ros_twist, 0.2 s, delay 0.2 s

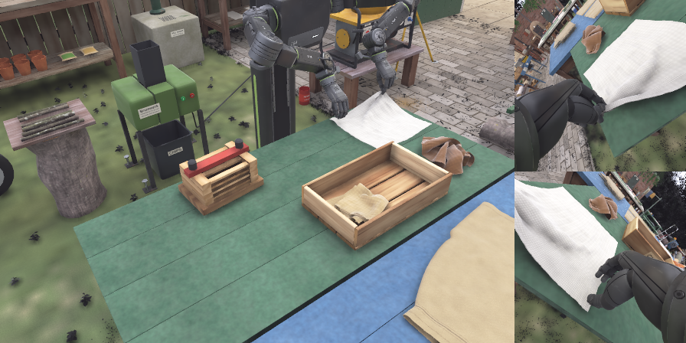R 429 -93 42, 0 -1 -100, 100 -3 0, 32, tips 12 17 104, 18 62 105, 3 61 105, -11 63 102, -24 64 92. L 444 131 70, -9 0 -100, -99 5 9, 0, tips 17 -50 98, 19 -54 107, 4 -34 100, -11 -39 102, -23 -41 92. Base. Camera 1434 -1149 858, -67 44 -60, 59 81 -6

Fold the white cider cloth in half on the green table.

right_twist: {linear: {x: 0.000, y: 0.000, z: -0.041}, angular: {x: 0.00, y: 0.00, z: 0.00}}
right_gripper: {position: 0.033}
right_thumb: {thumb_x: 0.000, thumb_y: 0.000, thumb_z: 0.000}
right_index: {index_x: 0.000, index_y: 0.000, index_z: 0.000}
right_middle: {middle_x: 0.000, middle_y: 0.000, middle_z: 0.000}
right_ring: {ring_x: 0.000, ring_y: 0.000, ring_z: 0.000}
right_little: {little_x: 0.000, little_y: 0.000, little_z: 0.000}
left_twist: {linear: {x: 0.000, y: 0.000, z: 0.000}, angular: {x: 0.00, y: 0.00, z: 0.00}}
left_gripper: {position: 0.000}
left_thumb: {thumb_x: 0.000, thumb_y: 0.000, thumb_z: 0.000}
left_index: {index_x: 0.000, index_y: 0.000, index_z: 0.000}
left_middle: {middle_x: 0.000, middle_y: 0.000, middle_z: 0.000}
left_ring: {ring_x: 0.000, ring_y: 0.000, ring_z: 0.000}
left_little: {little_x: 0.000, little_y: 0.000, little_z: 0.000}
cmd_vel: {linear: {x: 0.000, y: 0.000}, angular: {z: 0.00}}
